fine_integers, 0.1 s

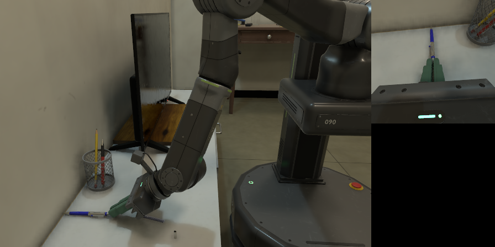R 301 -608 20, 0 -82 -58, -100 0 0, 3. Camera 823 -389 481, -92 -7 -39, -7 100 -1
30145,-60849,2033,16439,-16505,8492,262

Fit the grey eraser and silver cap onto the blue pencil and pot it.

30196,-61091,2036,16439,-16505,8494,8
